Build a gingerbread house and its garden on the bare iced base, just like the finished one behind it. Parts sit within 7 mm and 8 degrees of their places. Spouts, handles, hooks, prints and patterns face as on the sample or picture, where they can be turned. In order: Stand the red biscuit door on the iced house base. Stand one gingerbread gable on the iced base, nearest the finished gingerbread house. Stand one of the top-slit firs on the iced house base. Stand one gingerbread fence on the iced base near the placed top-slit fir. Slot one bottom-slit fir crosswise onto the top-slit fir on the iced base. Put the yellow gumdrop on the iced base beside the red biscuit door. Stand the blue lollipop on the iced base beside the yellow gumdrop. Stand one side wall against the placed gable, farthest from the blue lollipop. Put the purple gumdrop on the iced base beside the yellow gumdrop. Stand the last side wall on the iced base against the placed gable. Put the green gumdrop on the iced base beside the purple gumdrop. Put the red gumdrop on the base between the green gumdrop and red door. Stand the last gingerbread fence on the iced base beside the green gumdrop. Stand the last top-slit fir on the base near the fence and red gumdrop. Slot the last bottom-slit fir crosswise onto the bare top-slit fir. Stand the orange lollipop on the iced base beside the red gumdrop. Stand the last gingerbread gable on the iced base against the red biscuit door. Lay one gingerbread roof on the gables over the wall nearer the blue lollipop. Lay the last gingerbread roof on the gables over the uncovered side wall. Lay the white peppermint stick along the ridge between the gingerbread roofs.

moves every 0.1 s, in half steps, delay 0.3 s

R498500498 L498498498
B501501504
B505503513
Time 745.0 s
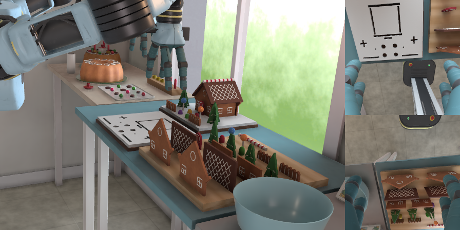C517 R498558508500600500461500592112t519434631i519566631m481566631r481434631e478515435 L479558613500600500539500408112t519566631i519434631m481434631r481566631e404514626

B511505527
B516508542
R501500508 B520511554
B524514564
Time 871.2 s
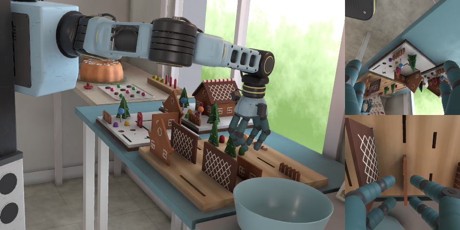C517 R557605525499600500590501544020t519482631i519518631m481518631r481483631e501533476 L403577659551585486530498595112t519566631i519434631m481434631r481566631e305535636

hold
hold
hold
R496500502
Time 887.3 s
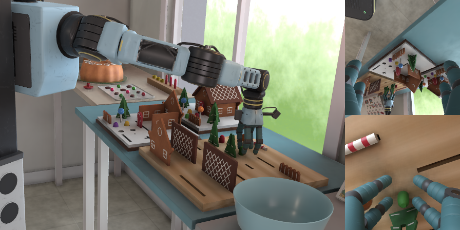C517 R567625575500600500513500401027t519479631i519522631m481521631r481479631e520552517 L403577659551585486530498595112t519566631i519434631m481434631r481566631e305535636

Rt500506500i500496500m500495500r500505500
Rt500506500i500496500m500495500r500505500
Rt500506500i500496501m500500499r500500499
Rt500506500i500496501m500500499r500500499
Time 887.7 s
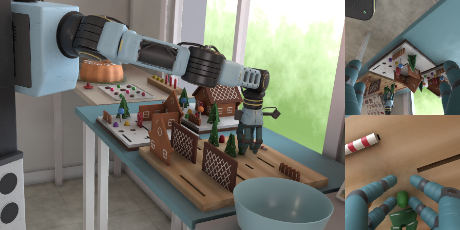C517 R567625575500600500513500401015t519486631i519517631m481516631r481484631e520552517 L403577659551585486530498595112t519566631i519434631m481434631r481566631e305535636

Rt500506499i500496500
Rt500504500i500494500
Ri500494500
Ri500495500m500500501
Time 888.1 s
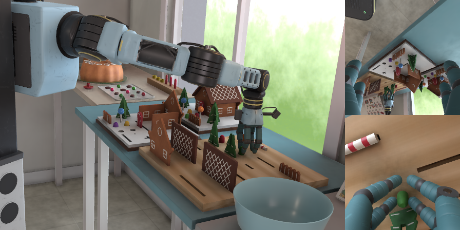C517 R567624575500600500513500401004t519493631i519513631m481516631r481484631e520552517 L403577659551585486530498595112t519566631i519434631m481434631r481566631e305535636

Rm500499500
R498484500t500504498i500494497m500495498r500505498
R498458500i500495497m500495498
R494424500
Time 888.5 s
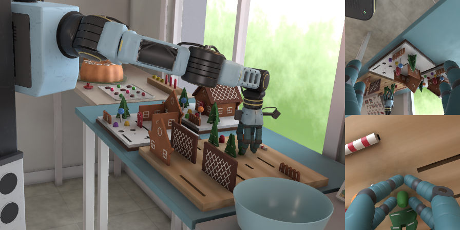C517 R567625575500600500513500401000t519495632i519509632m481517631r481484631e520552517 L403577659551585486530498595112t519566631i519434631m481434631r481566631e305535636

R488394503t500504499i500495498m500495499r500505499
R465388513500502500500t500504499
R432406525e501472484
R396442538500504500500e499482484
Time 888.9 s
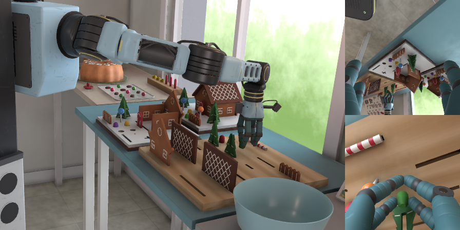C517 R566617576500600500513500401000t519496631i519509631m481515631r481485630e521550515 L403577659551585486530498595112t519566631i519434631m481434631r481566631e305535636

R377474547500506500500t500503498e499490492
R367498550500508502500e500502502
R365508552500508502500e503504518
R365512552500506502500i500495497
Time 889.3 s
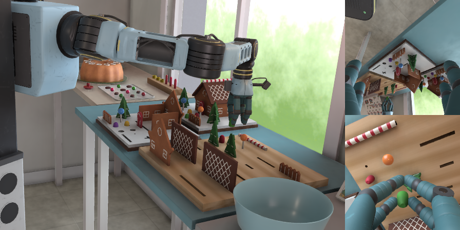C517 R555602580501600500511500401000t519497631i519509632m481515631r481485631e520545512 L403577659551585486530498595112t519566631i519434631m481434631r481566631e305535636

R365514552500506502500t500502499
R363514550500506502500
R363514550500508502500
R363512550500508502500i500496498
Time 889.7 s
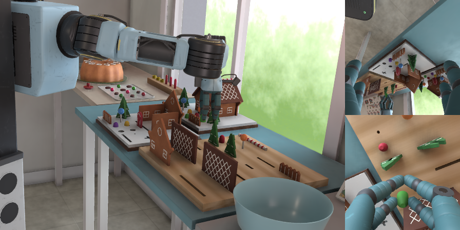C517 R532603589501600500507500400000t519496631i519509631m481515631r481485631e521545513 L403577659551585486530498595112t519566631i519434631m481434631r481566631e305535636

R365512550500508502500
R365514550500506502500
R367514550502506502500
R367514550502506502500
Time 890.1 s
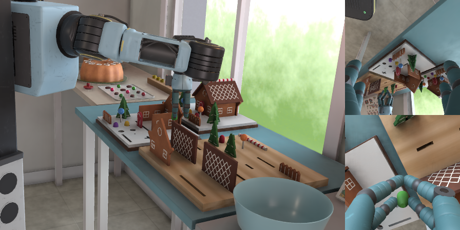C517 R509606598501600500502500400000t519496631i519509631m481515631r481485631e521549521 L403577659551585486530498595112t519566631i519434631m481434631r481566631e305535636

R367516550502508502500
R375530547e467528599
R389554542500506502500
R416568530
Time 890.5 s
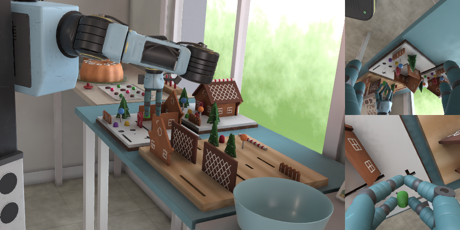C517 R486608607501600500499500400000t519496631i519509631m481515631r481485631e520554536 L403577659551585486530498595112t519566631i519434631m481434631r481566631e305535636

R449570516t500502499
R478554504
R496532498
hold
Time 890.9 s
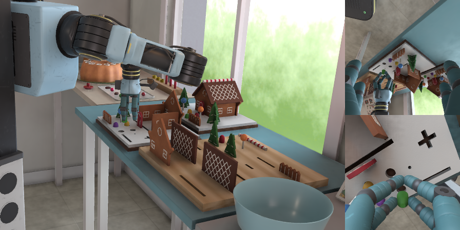C517 R468617614500600499495499400000t519496631i519509631m481515631r481485631e514559551 L403577659551585486530498595112t519566631i519434631m481434631r481566631e305535636

hold
hold
hold
Rt500501499
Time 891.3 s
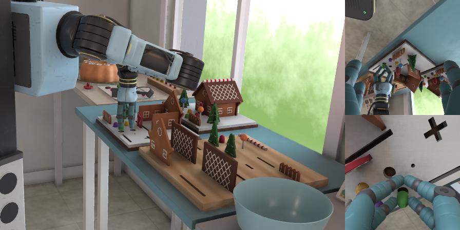C517 R467623614500600500495500400000t519496631i519509631m481515631r481485631e512563553 L403577659551585486530498595112t519566631i519434631m481434631r481566631e304535636

hold
Ri500497499
R502500498t500502499
hold
hold
R502498496i500496498
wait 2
R500502498
R500504498500500502500
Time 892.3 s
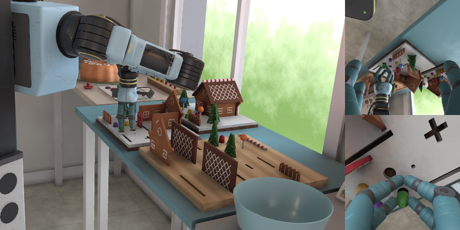C517 R467623614500600500495500400000t519496630i519509630m481515631r481485631e512563553 L403577659551585486530498595112t519566631i519434631m481434631r481566631e304535636

R500508498
R502510496i500497499
R502512496
R500512496
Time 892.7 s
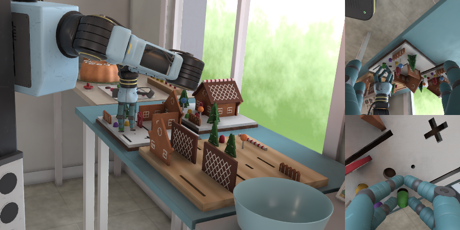C517 R467623614499600500495500400000t519496630i519509630m481515631r481485631e512563552 L403577659551585486530498595112t519566631i519434631m481434631r481566631e304535636

R500512498
R500512498
R500508498
R500504498
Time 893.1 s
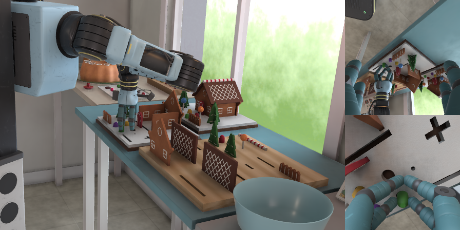C517 R467625614499600500495500400000t519496630i519509630m481515631r481485631e512564552 L403577659551585486530498595112t519566631i519434631m481434631r481566631e304535636

hold
hold
Rt500500499i500498499m500497499r500503499
Rt500492500i500505500m500501499r500499499
Rt500483501i500513501m500506500r500493500
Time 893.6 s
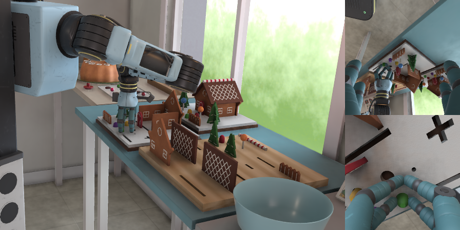C517 R467627614499600500495500400000t519496630i519509630m481515631r481485631e511564552 L403577659551585486530498595112t519566631i519434631m481434631r481566631e304535636

Rt500481501i500515501m500507500r500492500
Rm500507501
Rt500494500m500504500
hold
Ri500501500
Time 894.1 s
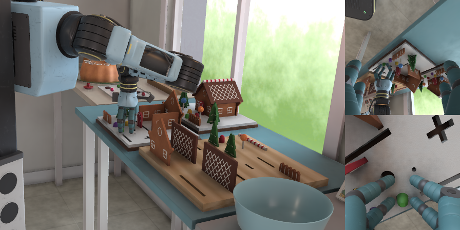C517 R467627614499600500495500400024t519479631i519520631m481520631r481480631e511564552 L403577659551585486530498595112t519566631i519434631m481434631r481566631e304535636

R502486498
R502462498t500501500i500499500
R512430495
R527404492
R557400488
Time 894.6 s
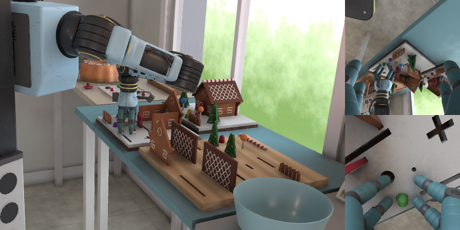C517 R467626614499600500495500400032t519476631i519524631m481523631r481477631e511564552 L403577659551585486530498595112t519566631i519434631m481434631r481566631e304535636

R585414484
R609438480
R625460477
R630476474
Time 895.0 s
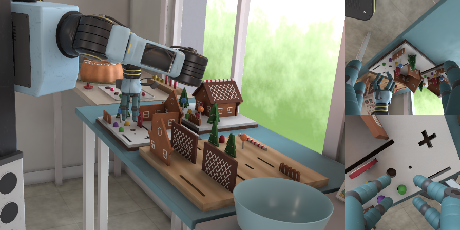C517 R471612614499600500495500400030t519477631i519523631m481523631r481477631e515558550 L403577659551585486530498595112t519566631i519434631m481434631r481566631e304535636

R632482474
R633484476500500498500
R633484476
R631484476
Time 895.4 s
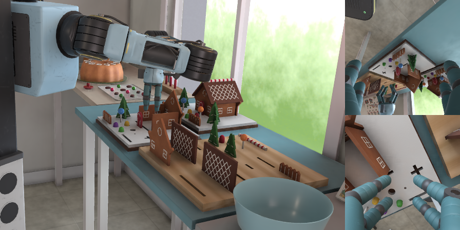C517 R491604610498600500495500400030t519477631i519523631m481523631r481477631e519553539 L403577659551585486530498595112t519566631i519434631m481434631r481566631e304535636

R630484474
R631484476
R633484476
R631496476500500496500
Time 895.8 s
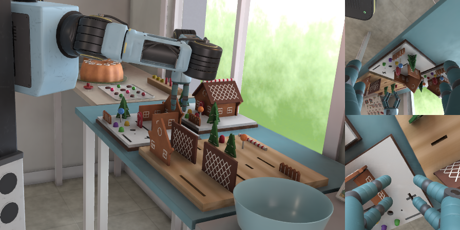C517 R514601607498600500495500400030t519477631i519523631m481523631r481477631e521550530 L403577659551585486530498595112t519566631i519434631m481434631r481566631e304535636

R627512477
R609544480
R583578484
R551598490
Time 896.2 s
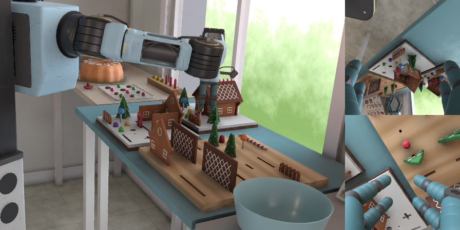C517 R537599603498600500495500400030t519477631i519523631m481523631r481477631e522548528 L403577659551585486530498595112t519566631i519434631m481434631r481566631e304535636

R524594494
R506570498
R498540498
hold
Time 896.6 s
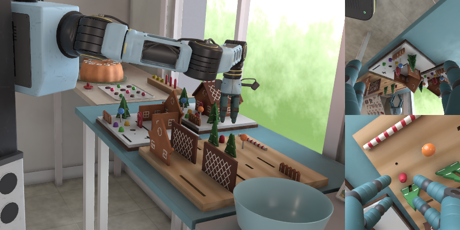C517 R553610600499600500495500400030t519477631i519523631m481523631r481477631e521551531 L403577659551585486530498595112t519566631i519434631m481434631r481566631e304535636

hold
hold
R498498500
hold
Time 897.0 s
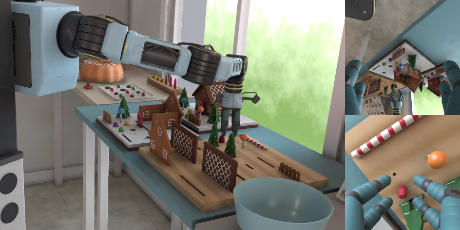C517 R554619600500600500495500400030t519477631i519523631m481523631r481477631e520554532 L403577659551585486530498595112t519566631i519434631m481434631r481566631e304535636

R496498500
R496498502
hold
R498498500
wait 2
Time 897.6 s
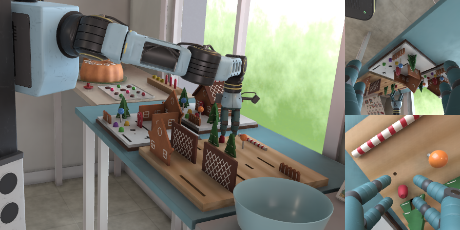C517 R554619600500600500495500400030t519477631i519523631m481523631r481477631e520554532 L403577659551585486530498595112t519566631i519434631m481434631r481566631e304535636

R498512496
R500524494
R500532496
R500528496
R498518498
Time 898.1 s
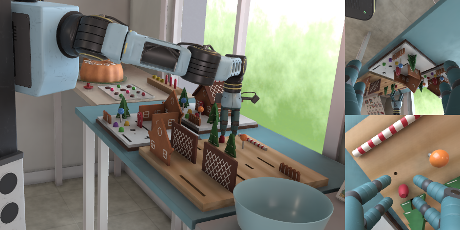C517 R554619600500600500495500400030t519477631i519523631m481523631r481477631e520554532 L403577659551585486530498595112t519566631i519434631m481434631r481566631e304535636

R498508498
hold
hold
hold
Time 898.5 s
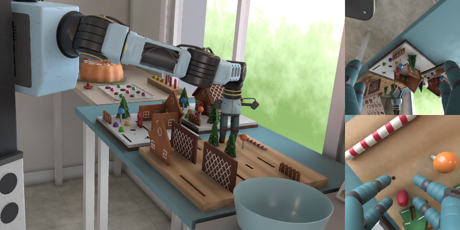C517 R554624600500600500495500400030t519477631i519523631m481523631r481477631e520555532 L403577659551585486530498595112t519566631i519434631m481434631r481566631e304535636

hold
hold
R500500496
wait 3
Rt500505500i500495500m500495500r500505500
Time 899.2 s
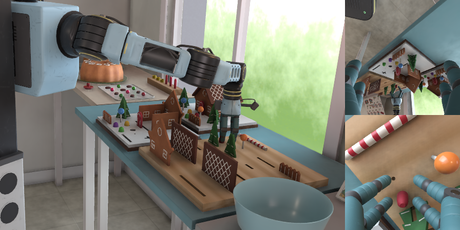C517 R554624600500600500495500400030t519477631i519523631m481523631r481477631e520556532 L403577659551585486530498595112t519566631i519434631m481434631r481566631e304535636

hold
Rt500505500i500495500
Rt500505500i500495500m500495500r500505500
Rt500505500i500495500m500495500r500505500
Rt500505500i500495500
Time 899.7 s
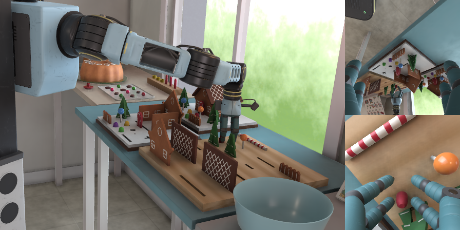C517 R554625600500600500495500400022t519481631i519519631m481520631r481481631e520556532 L403577659551585486530498595112t519566631i519434631m481434631r481566631e304535636

Rt500505500i500495500m500495500r500505500
Rt500505500i500495500m500501500r500499500
Rt500505500i500495500m500501500r500499500
Rt500505500i500495500
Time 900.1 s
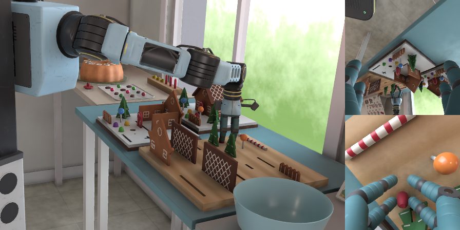C517 R554625600500600500495500400012t519486631i519514631m481516631r481484631e520556532 L403577659551585486530498595112t519566631i519434631m481434631r481566631e304535636

Rt500505500i500495500
Rt500503500m500498500r500502500
Rt500503499i500494498m500492498r500508498
Rt500506497i500489495m500487496r500513496
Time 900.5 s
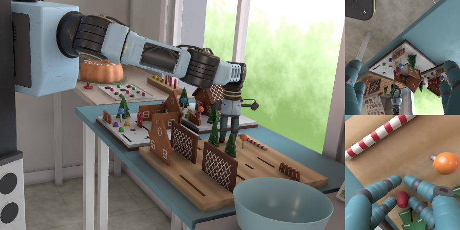C517 R554625600500600500495500400000t519492631i519509631m481517631r481483631e520556532 L403577659551585486530498595112t519566631i519434631m481434631r481566631e304535636

R498494498i500491495m500489496r500511496
R498472498t500503499i500496498m500494498r500506498e504484500
R498444498t500502499
R494408500
R488386501500502500500
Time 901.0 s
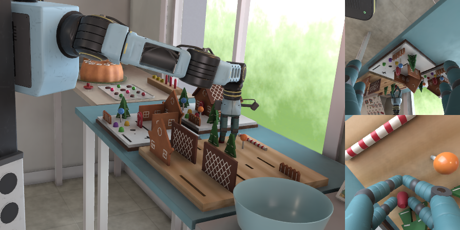C517 R554624600500600500495500400000t519494631i519506631m481515631r481485631e520556532 L403577659551585486530498595112t519566631i519434631m481434631r481566631e304535636

R466386504500508500500t500502499i500496498
R444402508500518502500
R425436514500530502500
R415464514500540502500
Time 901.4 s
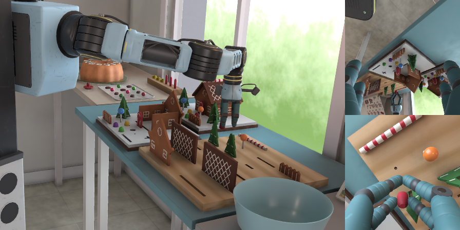C517 R553609600500600500495500400000t519494631i519507631m481515631r481485631e521550530 L403577659551585486530498595112t519566631i519434631m481434631r481566631e304535636

R411488517500546500500
R409502517500548500500
R407508517500548502500t500502499
R409510515500548502500
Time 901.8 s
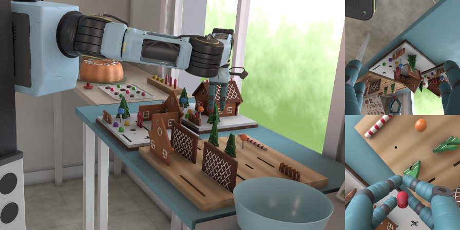C517 R541598602500600500477501403000t519494631i519507631m481515631r481485631e522547528 L403577659551585486530498595112t519566631i519434631m481434631r481566631e304535636

R409510515500548502500i500497498
R411510515500548502500
R409510515500548502500
R409510515500548502500
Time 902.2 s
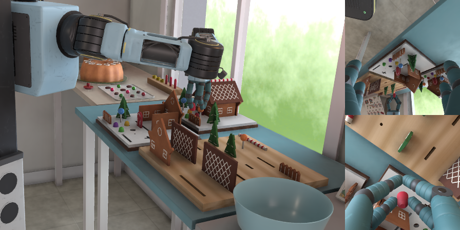C517 R525600605501600500451501413000t519494631i519507631m481515631r481485631e521548528 L403577659551585486530498595112t519566631i519434631m481434631r481566631e305535636

R409510515500548502500
R411510515500548502500e494508534
R411510515500548500500
R411510515500548500500
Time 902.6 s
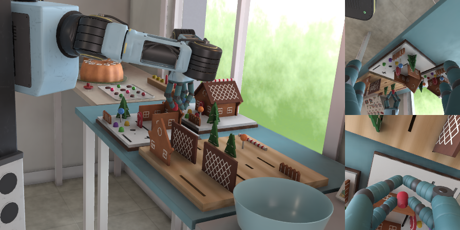C517 R510602608501600500428501431000t519494631i519507630m481515631r481485631e521550531 L403577659551585486530498595112t519566631i519434631m481434631r481566631e305535636

R411512515500548500500
R411514515500550502500
R415520514500550502500
R417532514500546502500
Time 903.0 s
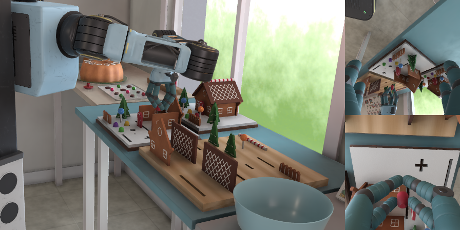C517 R494604611501600500411501454000t519494631i519507630m481515631r481485631e520552538 L403577659551585486530498595112t519566631i519434631m481434631r481566631e305535636

R425558512500534502500
R436580509502522500500
R458584505
R478570502
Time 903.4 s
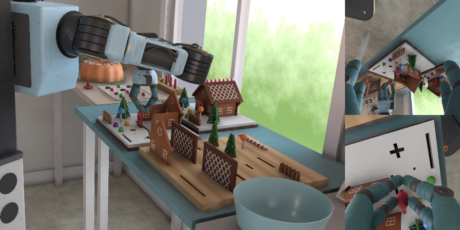C517 R480608614500600499402500481000t519494631i519507630m481515631r481485631e517556546 L403577659551585486530498595112t519566631i519434631m481434631r481566631e305535636

R494544498
hold
hold
hold
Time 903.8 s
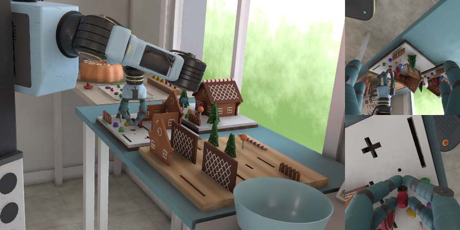C517 R472621615501600500401501487000t519494631i519507630m481515631r481485631e513563550 L403577659551585486530498595112t519566631i519434631m481434631r481566631e305535636

hold
hold
Ri500496499
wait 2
R502500498500500502500
R502502498
R502506496
R502508496500500502500
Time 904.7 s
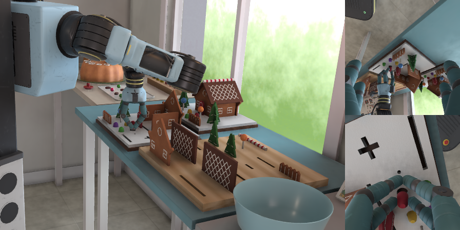C517 R473623615501600500401501487000t519494631i519507631m481515631r481485631e513564550 L403577659551585486530498595112t519566631i519434631m481434631r481566631e304535636

R502512496
R500512498
R500514498
R500512498
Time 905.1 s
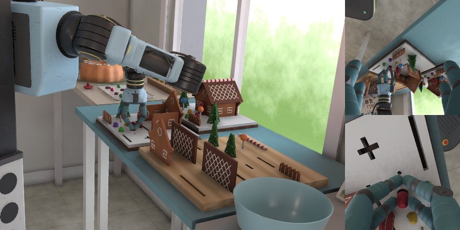C517 R473624615499600500401500487000t519494631i519507631m481515631r481485631e513564549 L403577659551585486530498595112t519566631i519434631m481434631r481566631e304535636

R500510498
R500506498
hold
hold
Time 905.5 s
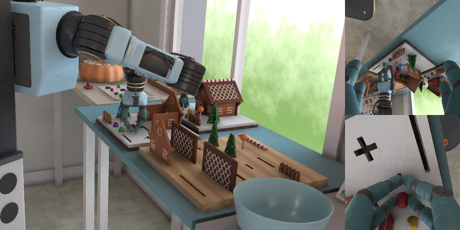C517 R473626615499600500401499487000t519494631i519507631m481515631r481485631e512565549 L403577659551585486530498595112t519566631i519434631m481434631r481566631e304535636

Rt500501499i500497498
Rt500497500i500502500m500497499r500503499
Rt500488500i500510500m500503499r500496499
Rt500484501i500516501m500507500r500492500
Rt500486501i500515501m500508500r500492500
Rt500490500i500510500m500506500r500493500
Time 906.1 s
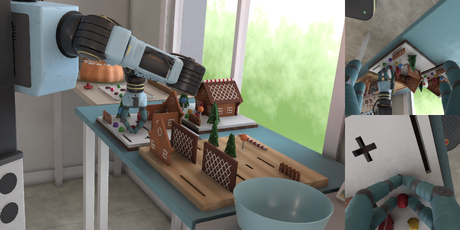C517 R473627615499600500401499487000t519493631i519507630m481515631r481485631e512565549 L403577659551585486530498595112t519566631i519434631m481434631r481566631e305535636

Ri500504500r500497500
Rt500496500m500501500
R500496498
R500478498t500501500
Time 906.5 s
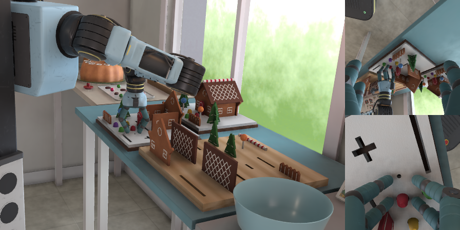C517 R473627615499600500401499487027t519478631i519522631m481522631r481478631e512565549 L403577659551585486530498595112t519566631i519434631m481434631r481566631e305535636

R500454498i500496499m500496499r500504499
R500424498t500506499i500491498m500491498r500509498
R500400498t500501500i500501500m500501500r500499500
R500386498m500503501r500497501
